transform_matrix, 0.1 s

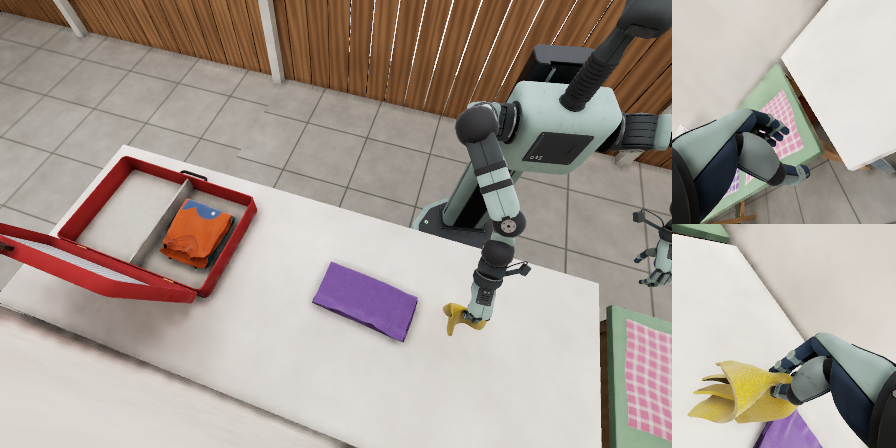R 611 -226 173, -1 1 -100, 99 -13 -1, 5, tips 1 21 104, 18 36 103, 5 41 106, -10 41 104. L 432 245 163, 0 0 -100, -100 0 0, 50, tips 12 -8 104, 18 -71 105, 3 -71 105, -11 -71 102. Base. Camera 887 -552 1082, -48 -6 -87, -12 99 0
right matrix: 0.132 0.991 -0.006 0.611 0.991 -0.132 0.008 -0.226 0.007 -0.006 -1.000 0.173; gripper: 0.005; thumb: 0.001 0.021 0.104; index: 0.018 0.036 0.103; middle: 0.005 0.041 0.106; ring: -0.010 0.041 0.104
left matrix: 0.002 -1.000 0.001 0.432 -1.000 -0.002 -0.005 0.245 0.005 -0.001 -1.000 0.163; gripper: 0.050; thumb: 0.012 -0.008 0.104; index: 0.018 -0.071 0.105; middle: 0.003 -0.071 0.105; ring: -0.011 -0.071 0.102
base: 0.000 0.000 0.000

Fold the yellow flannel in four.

right matrix: 0.134 0.991 -0.005 0.610 0.991 -0.134 0.011 -0.228 0.010 -0.006 -1.000 0.173; gripper: 0.000; thumb: 0.014 0.047 0.096; index: 0.016 0.027 0.099; middle: 0.004 0.032 0.102; ring: -0.009 0.036 0.101
left matrix: 0.001 -1.000 0.002 0.431 -1.000 -0.001 -0.001 0.243 0.001 -0.002 -1.000 0.164
base: -0.004 -0.021 0.003
